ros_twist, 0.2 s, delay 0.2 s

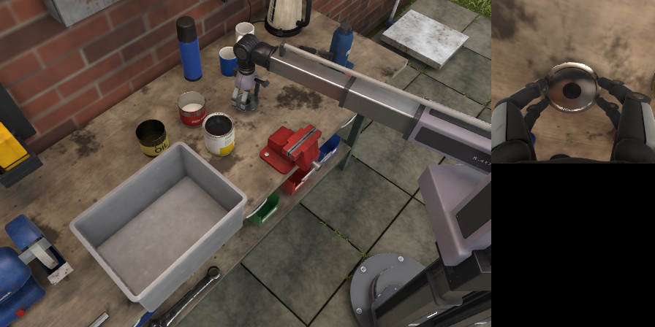R 550 751 42, 0 0 -100, -87 50 0, 77, tips 19 -48 147, 18 46 147, -18 47 147, -18 -50 147. Camera -460 781 1110, 56 -2 -83, -2 -100 1

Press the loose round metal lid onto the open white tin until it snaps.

twist: {linear: {x: 0.002, y: -0.001, z: 0.100}, angular: {x: 0.00, y: 0.00, z: 0.00}}
gripper: {position: 0.063}
thumb: {thumb_x: 0.000, thumb_y: 0.000, thumb_z: 0.000}
index: {index_x: 0.000, index_y: 0.000, index_z: 0.000}
middle: {middle_x: 0.000, middle_y: 0.000, middle_z: 0.000}
ring: {ring_x: 0.000, ring_y: 0.000, ring_z: 0.000}
